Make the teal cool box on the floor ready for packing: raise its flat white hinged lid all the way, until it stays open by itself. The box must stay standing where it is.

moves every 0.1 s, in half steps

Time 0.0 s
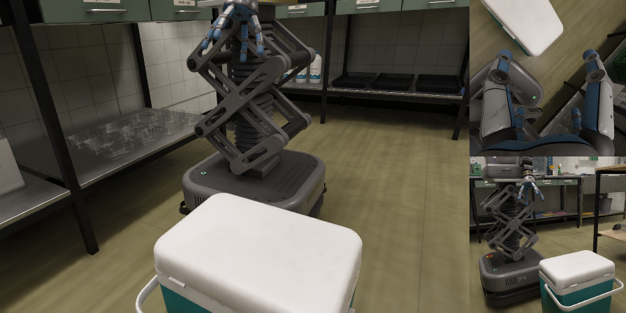C524 R499512433472590465412491547126t500427623i572500623m500572623r428500623e512396431

R500498500
R500502500
R500512500e500514500
R498526501e498528501
R499538503e498540501
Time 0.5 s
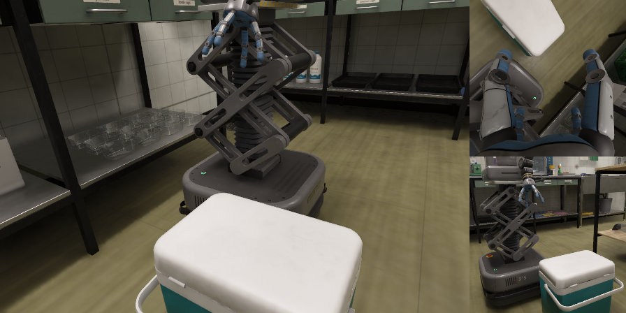C524 R499516433472590465412491546126t500427623i572500623m500572623r428500623e512400430

R500546500e499550498
R500550500e500554496
R500544500e499546498
R500540500e500540500
R500538500e500540500
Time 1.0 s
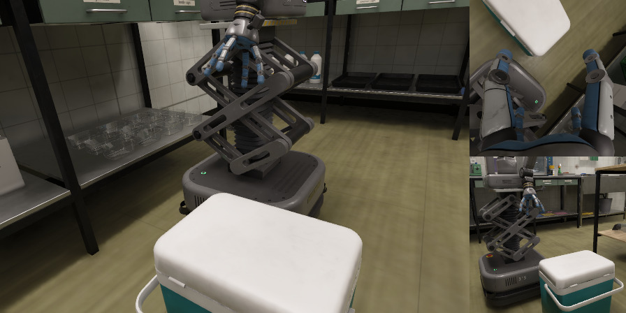C524 R499529433472590465412491546126t500427623i572500623m500572623r428500623e512413430

R500536500e500538500
R498534501e499534503
R498538501e499538503
R501542502e500544500
R500538500e500540500
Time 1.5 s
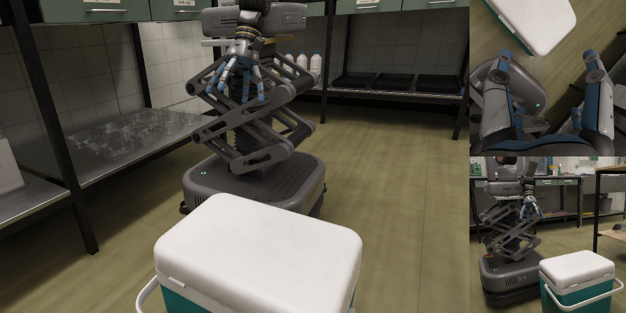C524 R499540433472590465412491546126t500427623i572500623m500572623r428500623e512424430

R500536500e500538500
R500536500e500536500
R500530500e499532503
R498520501e499520507
hold
